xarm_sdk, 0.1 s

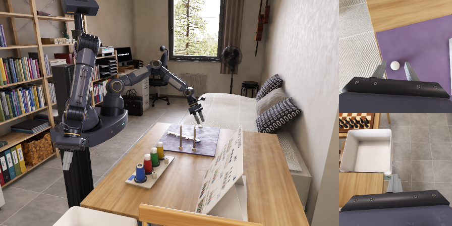R 227 -542 955, 6 -53 -85, -99 -10 0, 0. L 636 361 877, 44 -16 -88, -34 -94 0, 52. Base. Camera 865 -1249 1465, -26 91 -31, 96 28 0
right.set_servo_cartesian([226.7, -541.8, 955.3, 180.0, -32.3, -84.0])
right.set_gripper_position(0)
left.set_servo_cartesian([636.3, 360.9, 877.1, -180.0, -27.9, -20.0])
left.set_gripper_position(399)
base.move(0.0, 0.0, 0.0)

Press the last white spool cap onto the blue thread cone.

right.set_servo_cartesian([226.6, -541.8, 955.3, 180.0, -32.2, -84.0])
right.set_gripper_position(2)
left.set_servo_cartesian([636.7, 360.2, 877.2, -180.0, -27.9, -20.0])
base.move(0.0, 0.1, 0.0)
